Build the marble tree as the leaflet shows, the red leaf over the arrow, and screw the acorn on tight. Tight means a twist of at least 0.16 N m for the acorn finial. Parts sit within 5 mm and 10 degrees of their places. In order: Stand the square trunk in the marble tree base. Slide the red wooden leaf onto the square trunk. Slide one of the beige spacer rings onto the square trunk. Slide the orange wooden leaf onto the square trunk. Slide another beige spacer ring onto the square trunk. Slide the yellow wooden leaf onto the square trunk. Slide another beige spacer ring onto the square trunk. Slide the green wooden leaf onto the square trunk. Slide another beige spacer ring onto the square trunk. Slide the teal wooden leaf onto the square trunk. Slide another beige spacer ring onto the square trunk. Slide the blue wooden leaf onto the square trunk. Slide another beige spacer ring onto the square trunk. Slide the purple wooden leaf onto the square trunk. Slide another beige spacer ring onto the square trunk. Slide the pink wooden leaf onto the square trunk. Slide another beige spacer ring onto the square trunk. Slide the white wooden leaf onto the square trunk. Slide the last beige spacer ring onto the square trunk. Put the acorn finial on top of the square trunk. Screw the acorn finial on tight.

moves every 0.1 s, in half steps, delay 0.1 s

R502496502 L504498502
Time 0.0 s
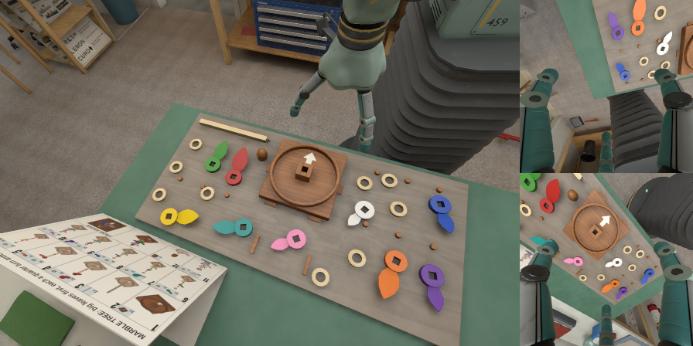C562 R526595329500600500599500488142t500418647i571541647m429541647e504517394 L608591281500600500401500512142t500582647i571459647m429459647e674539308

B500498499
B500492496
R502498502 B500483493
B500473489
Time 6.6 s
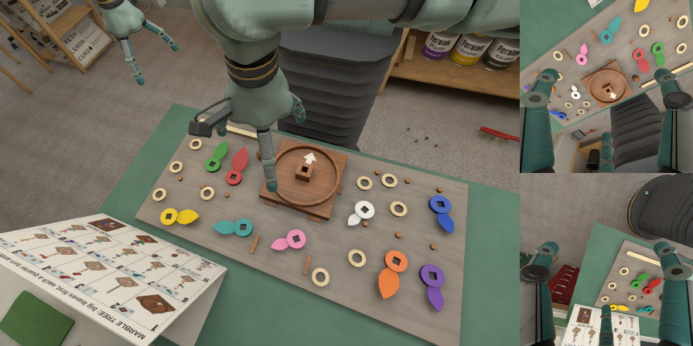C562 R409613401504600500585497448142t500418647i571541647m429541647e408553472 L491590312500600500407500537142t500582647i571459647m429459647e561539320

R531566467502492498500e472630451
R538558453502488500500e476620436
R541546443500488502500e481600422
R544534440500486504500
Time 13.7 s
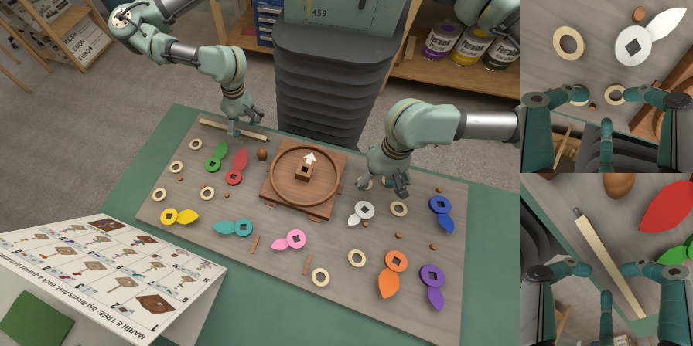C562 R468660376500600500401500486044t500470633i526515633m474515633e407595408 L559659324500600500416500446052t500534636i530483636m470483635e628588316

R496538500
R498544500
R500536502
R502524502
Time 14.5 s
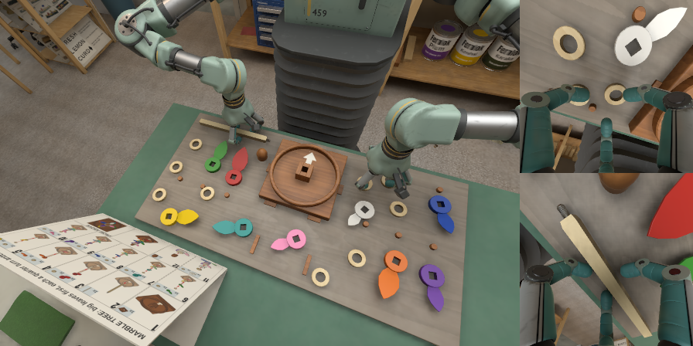C562 R468669375500600500401500486044t500470632i526515632m474515632e408599410 L559659324500600500416500446052t500534636i530483636m470483635e628588316

R502502502
R502500502t500505501i497498501m503498501
Rt500513501i490494501m510494501
Rt500513500
Rt500510500i490494500m510494500
Rt500497499i499499499m501499499
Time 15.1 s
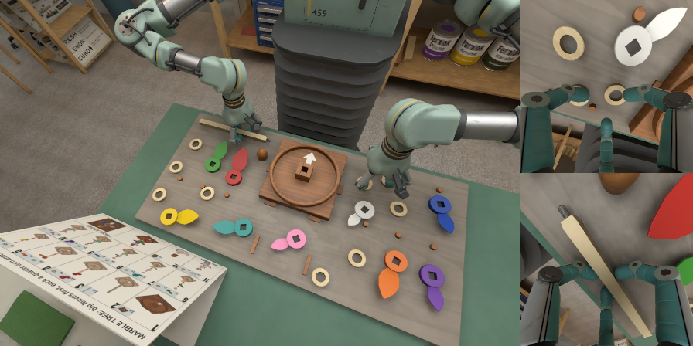C562 R468669375500600500401500485024t500482633i518510633m482510633e408599410 L559660324500600500416500446052t500534636i530483636m470483635e628588316

Rt500497498i497498497m502499498
Rt500500497i495496495m503499496
Ri494497497m504498497
Rt500503499i494497498m505498498
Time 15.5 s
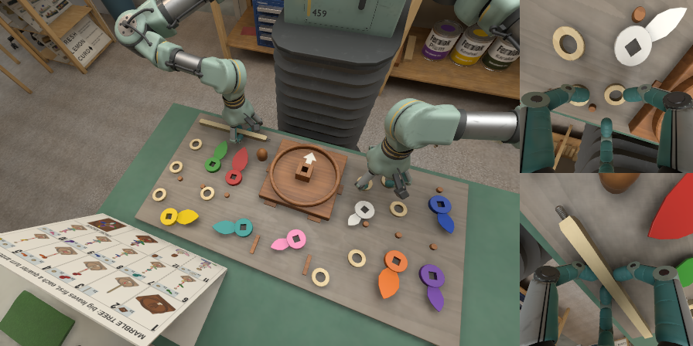C562 R468669375500600500401500486022t500480631i517509631m484508631e408599410 L559659324500600500416500446052t500534636i530483636m470483635e628588316

hold
R500496502t500503500i494497498
R500486502t500503499
R500470502498500498500i494496497
R500444502495500488500
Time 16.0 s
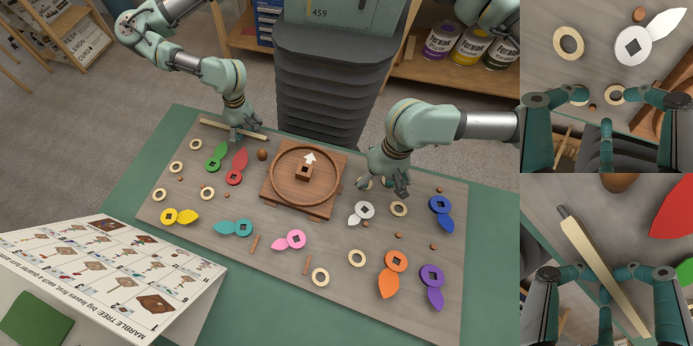C562 R468669375500600500401500485020t500481631i516509632m485507631e408599410 L559659324500600500416500446052t500534636i530483636m470483635e628588316

R502424500490500473500m504500498
R513410489484500456500
R528402474477500442500
R550398452474500433500
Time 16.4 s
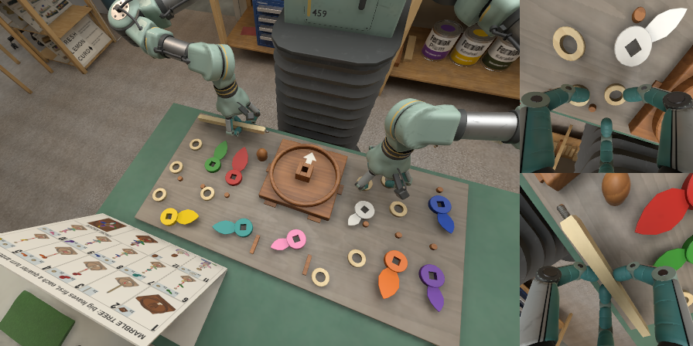C562 R469658375514599495402513485020t500482631i516509632m485507631e404594419 L559659324500600500416500446052t500534636i530483636m470483635e628588316

R570396434472500431500m504501498
R583396421472500429500
R590396418472500429500
R592398418472500429500i494495496
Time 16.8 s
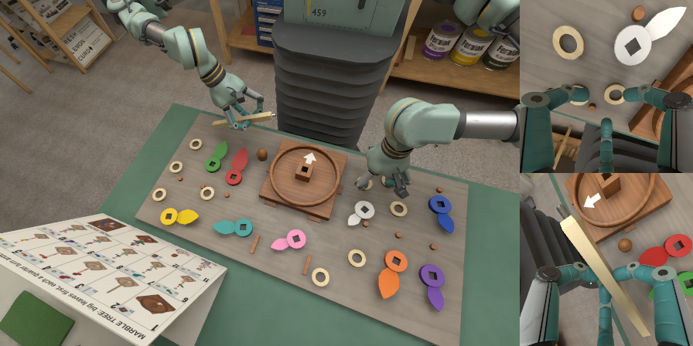C562 R480640364551584480414547480020t500482631i516510632m485507631e402593427 L559659324500600500416500446052t500534636i530483636m470483635e628588316

R591400420470500429500
R593408420470500429500
R593420420470502429500
R591446420472502429500
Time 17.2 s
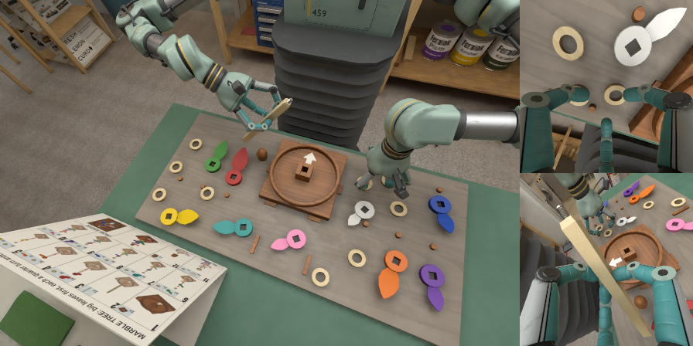C562 R497621350580552469440574470020t500482631i516509632m485507630e406602421 L559659324500600500416500446052t500534636i530483636m470483635e628588316

R587470423474502433500
R574490436479500444500
R556498455484500458500
R532500477490502477500
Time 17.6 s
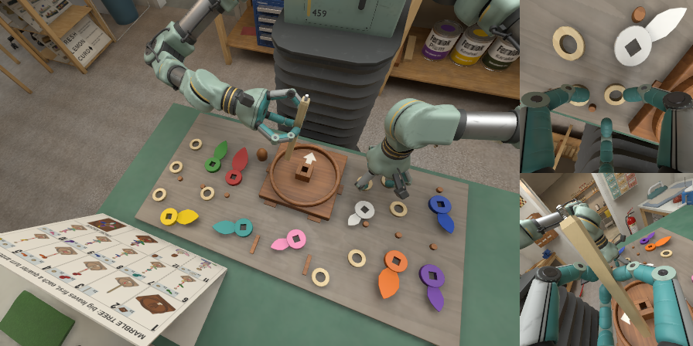C562 R512613336593512464473586457020t500482631i516509632m485507630e418622413 L559660324500600500416500446052t500534636i530483636m470483635e628588316

R515500491495502490500m504502499
hold
hold
hold
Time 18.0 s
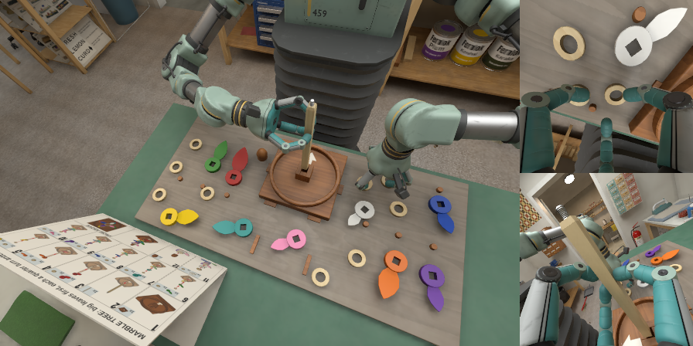C562 R516613332593500463482587454020t500482631i517509632m485507631e424630411 L559659324500600500416500446052t500534636i530483636m470483635e628588316

hold
R500498500
R500500500
R500502500
R502506500
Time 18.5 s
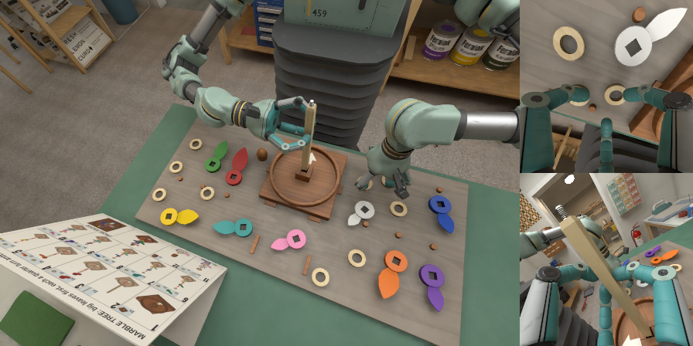C562 R516614332593500463482587454020t500482631i517509632m485507631e424630411 L559659324500600500416500446052t500534636i530483636m470483635e628588316

R504508500
R504510502
R502512504i494497497m504499498
R502512504
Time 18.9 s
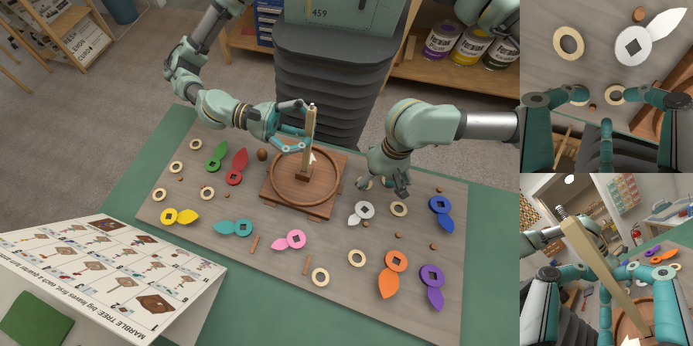C562 R516615332593500463482587454020t500482631i517509632m485507631e425631411 L559659324500600500416500446052t500534636i530483636m470483635e628588316

R500512504
R500510502498500500500
R500510502
R500510504
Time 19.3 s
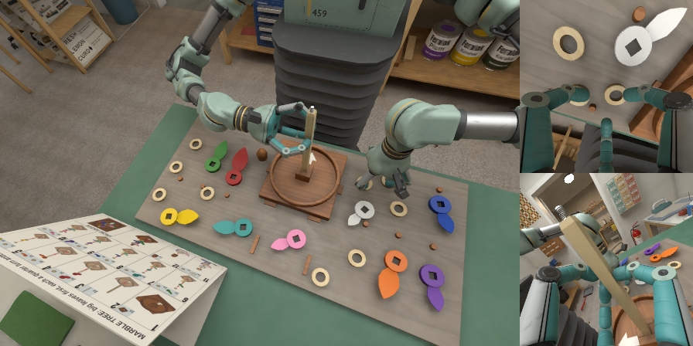C562 R516618332593500463482587454019t500482631i517509632m486506630e426633412 L559659324500600500416500446052t500534636i530483636m470483635e628588316

R502512504
R502512504
R502512502
R500510502
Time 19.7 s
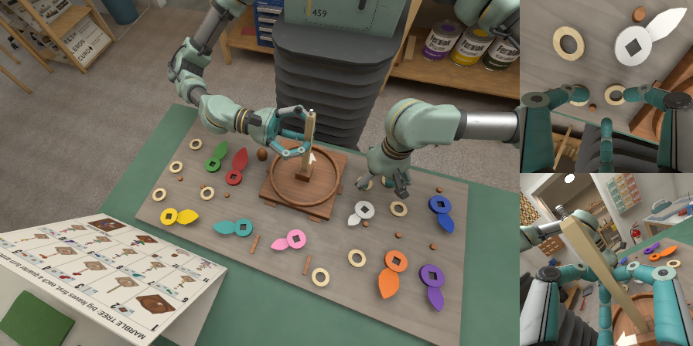C562 R516620332593500463482586453019t500482631i517509632m486506630e427634413 L559659324500600500416500446052t500534636i530483636m470483635e628588316

R500510502
R500510502
R500510502
hold
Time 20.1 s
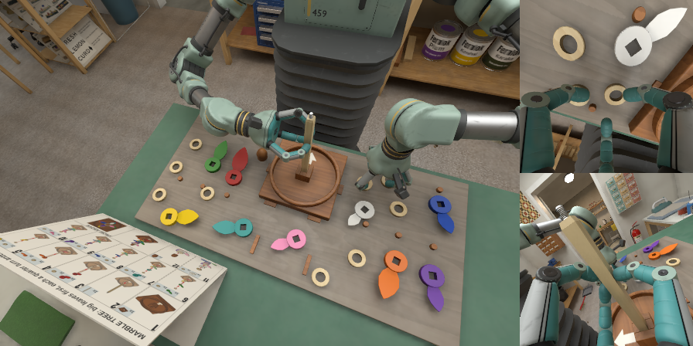C562 R516622332593500463482586453019t500482631i517509632m486506630e427635414 L559659324500600500416500446052t500534636i530483636m470483635e628588316

hold
R502500504
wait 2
Rt500501499i494498497m502501499
Rt500498500i498500499m498504501
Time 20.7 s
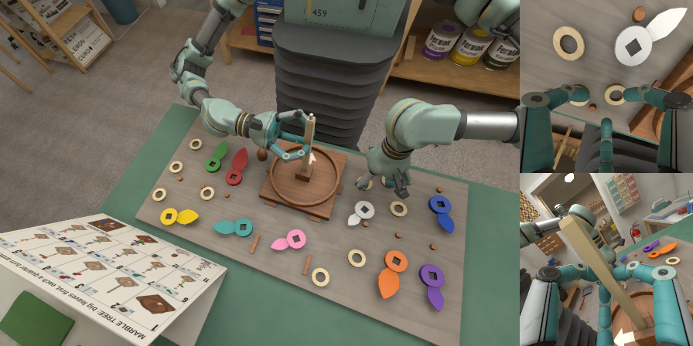C562 R516623332593500463482586453019t500482631i517509632m486505630e428636414 L559659324500600500416500446052t500534636i530483636m470483635e628588316

Rt500495501i503503500m494506502
R500498502t500494502i504504501m493507503
Rt500495501i504504501m493506502
Ri503502501m496503501
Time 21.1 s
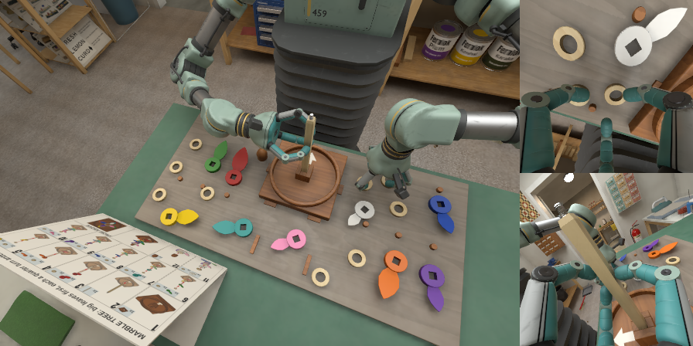C562 R516624332593500463482587453030t500477633i520511632m481511632e428636414 L559660324500600500416500446052t500534636i530483636m470483635e628588316

Ri501500500m499501500
Rt500501500
Rt500501500
R500496502
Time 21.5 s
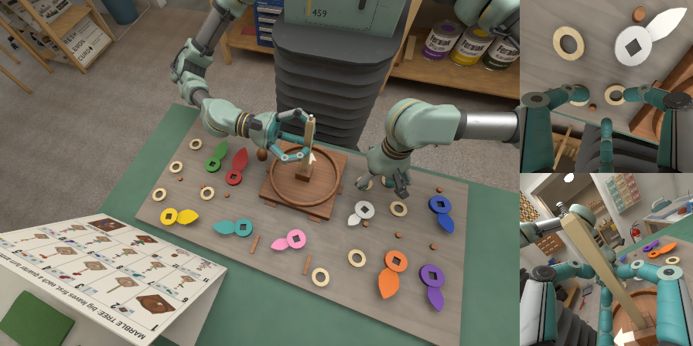C562 R516624332593500463482586453034t500475633i521512633m479513633e428636414 L559659324500600500416500446052t500534636i530483636m470483635e628588316

R485496509
R462496517
R438498525514500503500
R421498525535502509500
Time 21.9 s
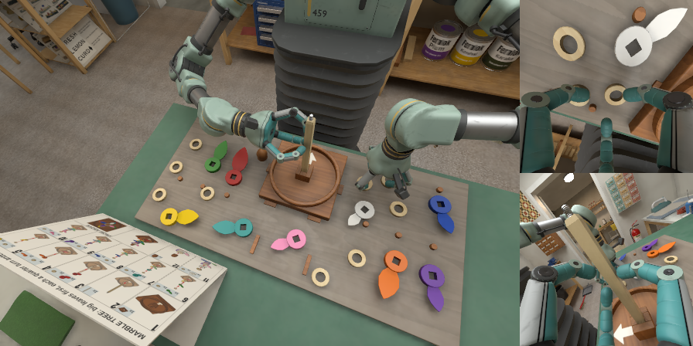C562 R513623333593500463482587453033t500476632i521512633m479513633e427635416 L559660324500600500416500446052t500534636i530483636m470483635e628588316

R418506523563506516500t500492501i507504501m493504501e422398519
R421516513589512520500t500489506i513508509m487507509e420374501
R425530507604522523500t500486509
R427540504612532526500
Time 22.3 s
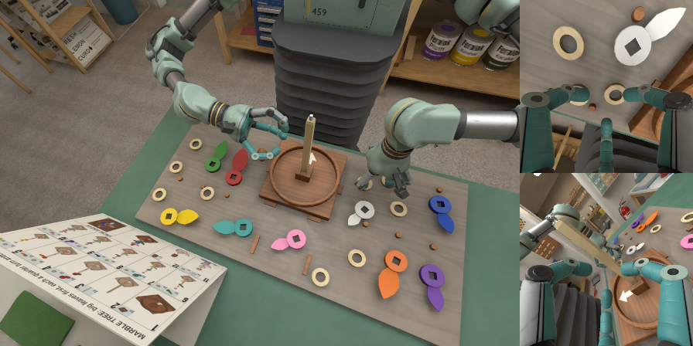C562 R499626337590523464472596491051t500468636i530517638m471517638e415621420 L559659324500600500416500446052t500534636i530483636m470483635e628587316

R427546504612542530500
R427548504610554532500t500496503
R427552504605564535500t500499501
R425554503599576539500
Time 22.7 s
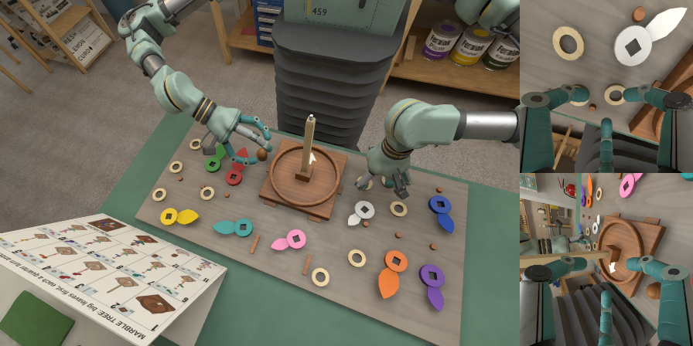C562 R485636337574560471464573558064t500460643i534520642m466520642e407602416 L559660324500600500416500446052t500534636i530483636m470483635e628587316

R425556503593584542500t500501498
R424556501584594546500
R428556502576600551500
R436556502563602554500
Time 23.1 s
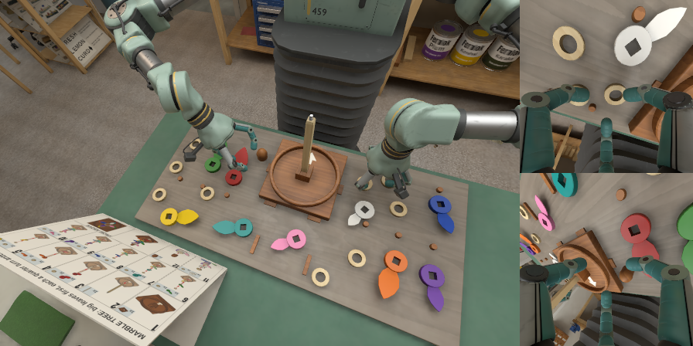C562 R471647338543589483494522597063t500460642i534520642m466520642e407591408 L559659324500600500416500446052t500534636i530483636m470483635e628587316

R448554501551600555500
R466544501536582547500e539484421
R484532501523560536500 Le498510502
R496516502512534521500
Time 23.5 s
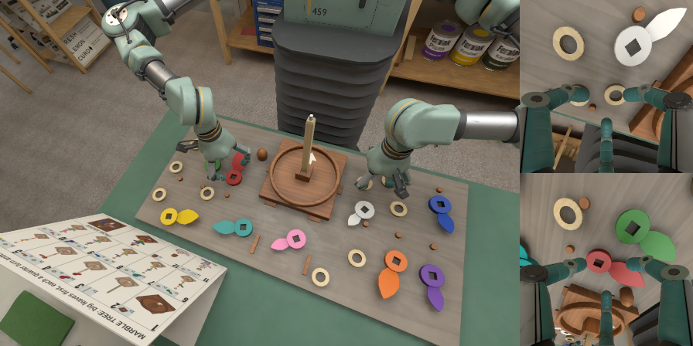C562 R461656338507600497546499589063t500461641i534520642m466520642e412587395 L559659324500600500416500446052t500534636i530483636m470483635e628587316

hold
hold
hold
R502508502500504502500
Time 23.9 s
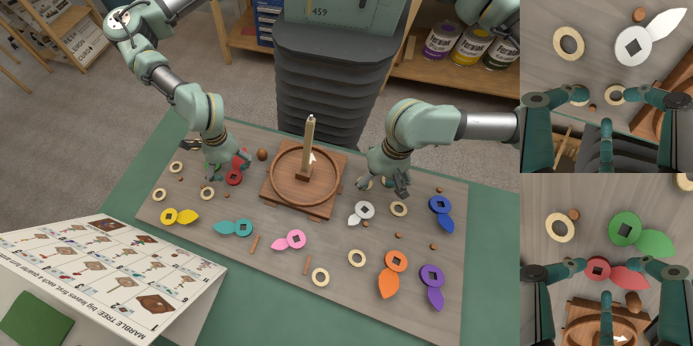C562 R460658338501600500555499584063t500461641i534520642m466520642e415587390 L559659324500600500416500446052t500534636i530483636m470483635e628589317

R504520502500508502500
R504536502
R502542502
R500536502
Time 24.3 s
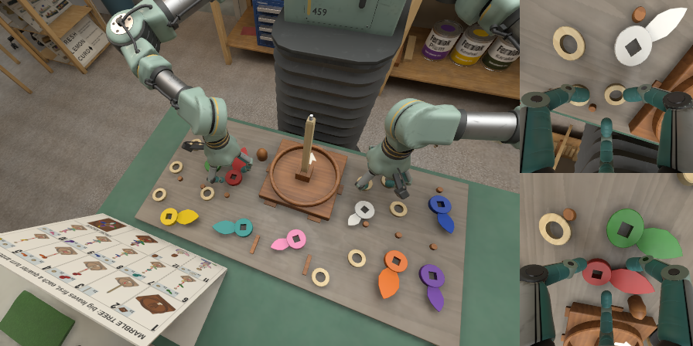C562 R461662338500600500558500582063t500461641i534520642m466520642e415589390 L559659324500600500416500446052t500534636i530483636m470483635e628589317

R500522502498500500500
R502512502
R502506504t500502499i496498495m503498495
R500506504t500505494i495497494m504498494
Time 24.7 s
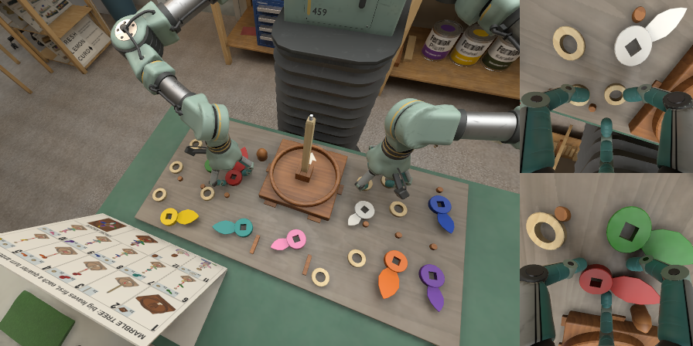C562 R461666338500600500558500582063t500461641i535520641m466520641e416592390 L559659324500600500416500446052t500534636i530483636m470483635e628589317

R500506504m504498494
Ri496498495
Rt500500503i499499500m502498500
Rt500502503i495497499m506495499
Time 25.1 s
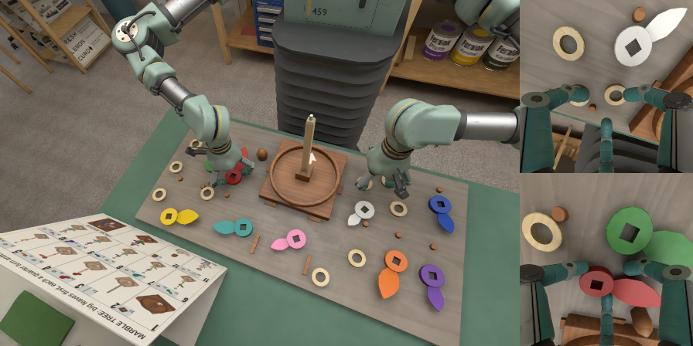C562 R460668338500600500558500582054t500464636i528516634m469519635e416593390 L559660324500600500416500446052t500534636i530483636m470483635e628589317

R502496502t500507502i492495498m511492497
R500488502t500509499i490494497m512492496
R498472504t500511497i491495493m512491491
R486442505t500513491m510490492
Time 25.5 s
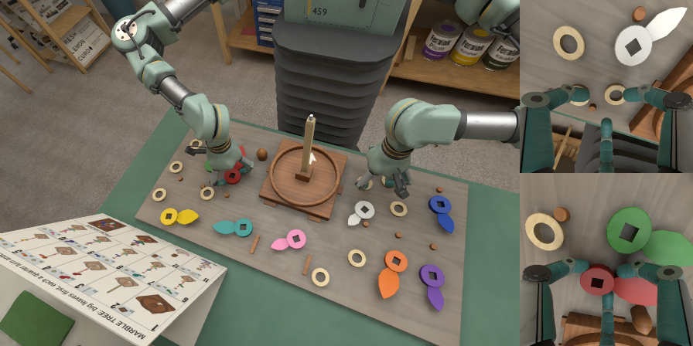C562 R460666338500600500558501582045t500464640i521512633m474519636e416592390 L559659324500600500416500446052t500534636i530483636m470483635e628589316

R473412506t500512490i498499497m509488492
R475388506t500511492i502502502m507487494
R492374505500502500500t500509494i504502503m506486494
R534366501t500507497i504503503m505486495
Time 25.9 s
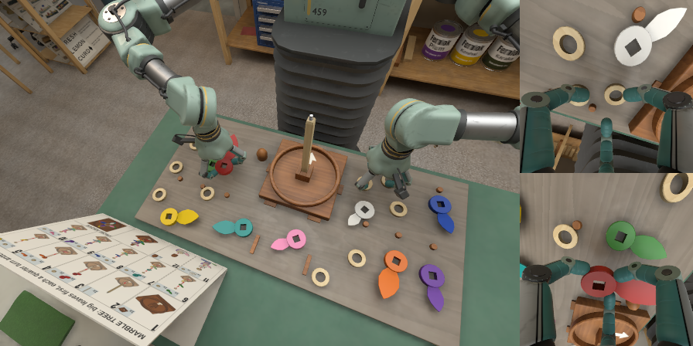C562 R457652338500600499558501582042t500466635i518510629m475520634e413584393 L559659324500600500416500446052t500534636i530483636m470483635e628589316

R573362496t500506498i504503502m503487496
R607362493t500506498i501501499m503490497
R621362493t500506498i500500499
R627362493502502500500m504492497
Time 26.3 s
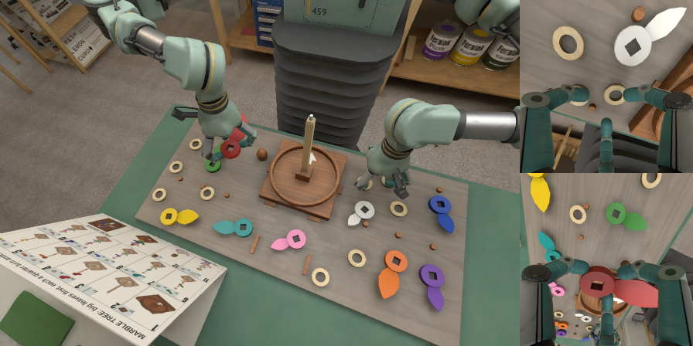C562 R469628338500600499558501581046t500465635i521513631m472518634e416571387 L559659324500600500416500446052t500534636i530483636m470483635e628589317

R627362493m505491497
R625364495t500507498i499499500
R623366493t500507497
R621378495
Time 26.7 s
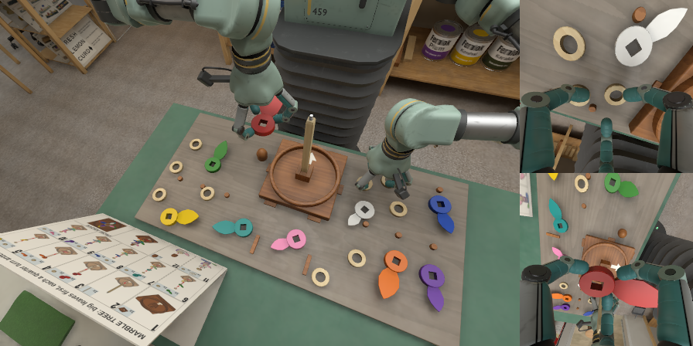C562 R491604336499600500559501581046t500464636i521512630m472518634e430556374 L559660324500600500416500446052t500534636i530483636m470483635e628589316

R617396494
R597432497
R570462498i501500500m505492497
R536484499i501501500
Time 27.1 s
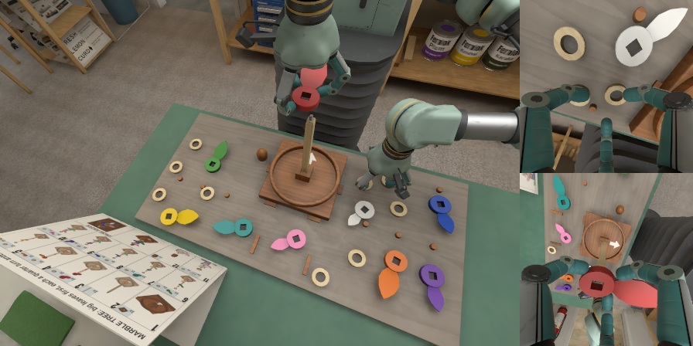C562 R511588335499600500559500581046t500465635i520512630m472518634e447542365 L560660324500600500416500446052t500534636i530483636m470483635e628589316

R514494501
Rt500506498
hold
R498498504t500507498i499499500m505491497
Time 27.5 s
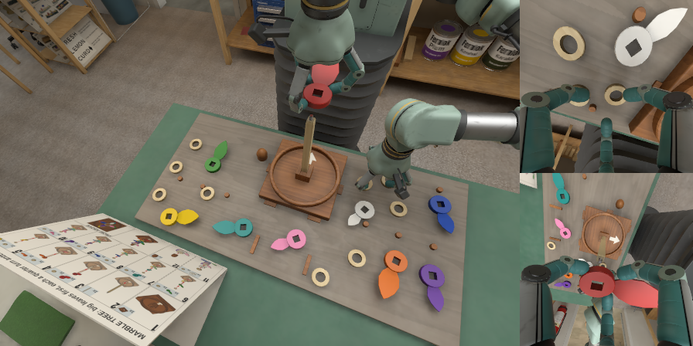C562 R514587334500600500559500581046t500465635i521512630m472518634e451541363 L559660324500600500416500446052t500534636i530483636m470483635e628589316

hold
Rt500507497
hold
R495498506
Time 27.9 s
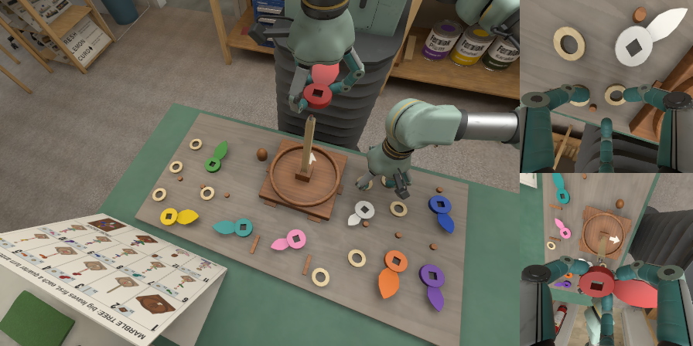C562 R514587334500600500559500581046t500465635i520512630m472518634e451541363 L560660324500600500416500446052t500534636i530483636m470483635e628589316

Ri501501500m505492497
Rt500506498
hold
hold
R498508504496506496500t500507498 L494508499500498498500
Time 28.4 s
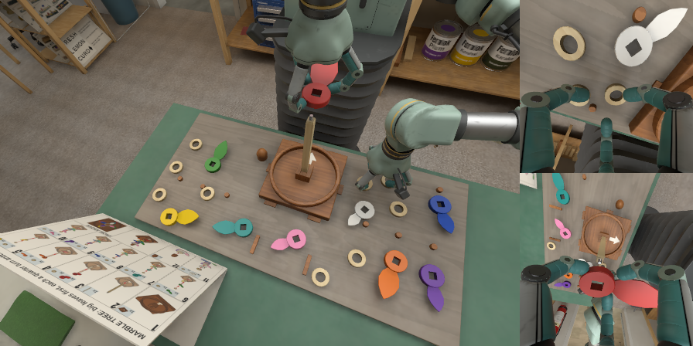C562 R513587335500600500559500581046t500465635i521512630m472518634e451541363 L559660324500600500416500446052t500534636i530483636m470483635e628589316

R494522503495512492500i499499500 L490522495
R492546503495512492500m506491497 L490538497
R494564503499508494500 L494544499
R498570504t500507497 L498536502
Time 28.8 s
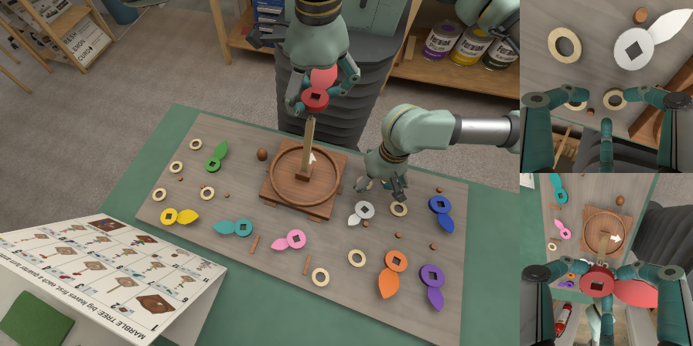C562 R513591335503600498563500578046t500465635i521512630m472518634e448546363 L559663323500600500417501445052t500534636i530483636m470483635e626591316

R500566504498500498500m505492497 L500522502t500497498i497502497m504502498
R502556504492500497500i501501500 L500510502t500495497i496503497
R499550506486500495500t500506498 Lm504502498
R497550506473500492500 Lt500502501i497502499m499499500
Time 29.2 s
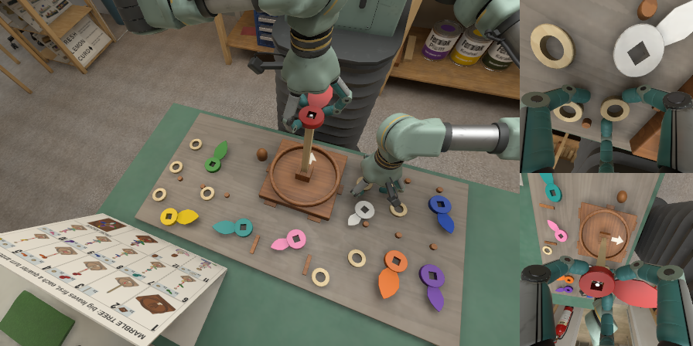C562 R513603335505600497564500577046t500465635i520512630m472518634e446555362 L558668323500600500417500445048t500532634i527484634m472484634e626594317

R496552504459502486500 L500500502t500502502i498501499m500501500
R498556504447502481500t500507498 Lt500498500i494503497m504503498
R497558506444502479500i499499500 L500498502t500494498i491505495m509506496
R499566506451500482500m505491497 L500486502t500493498i491505495m510506495
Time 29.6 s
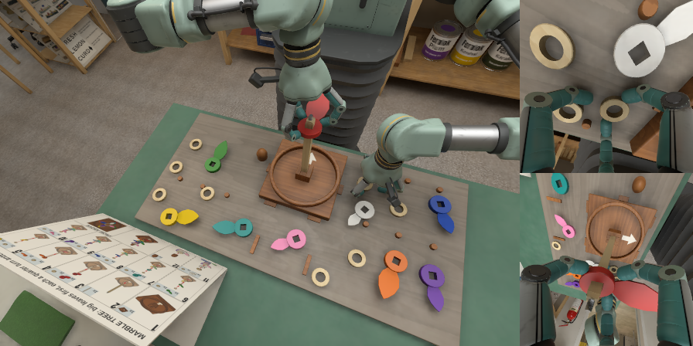C562 R513612334511596476565511575046t500465635i521512630m472518633e439565365 L558668323500600500417500445045t500532634i524486632m473484633e626594317

R500576504463500487500 L504472502t500493497i492504497m509506495
R502592504479500492500 L514446499t500492495m507508496
R502606504i501500500m505493498 L528428498t500490495i496502500m507510496
R500616504t500506498i501501500 L532414497500502500500t500492496i499501501m505510497
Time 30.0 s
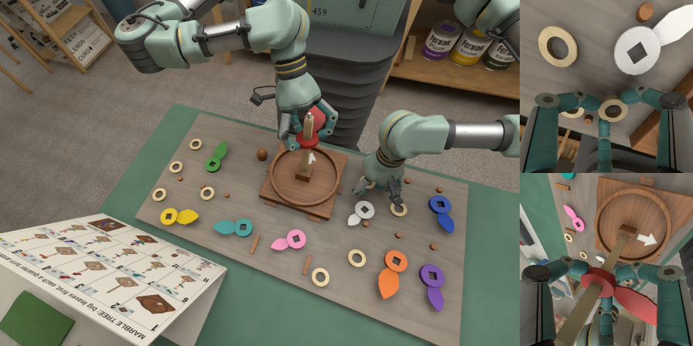C562 R513625334520586453567523571045t500465635i520511630m471517633e432580369 L559665323500600500417500445034t500530633i514491628m478483632e627592317

R500618504m505494498 L524408498500504500500t500494498i501500502m504509498
R500610504e501554514 L496404502500508500500t500495499i502499502m502508499
R500596504m506493497e503492494 L465402507500516500500t500495498i501499501m503509498
R498566504t500507497i499499500e506452480 L441402513500522498500t500492497i498501499m507511496
